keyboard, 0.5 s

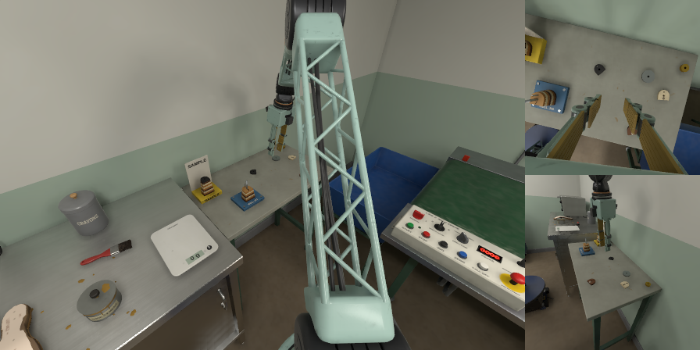R 70 610 1037, -10 99 6, 68 2 73, 58. Camera 779, 0 60 80, 100 0 0

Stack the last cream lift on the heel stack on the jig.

> d70 f32 w105 i3 q3 j3
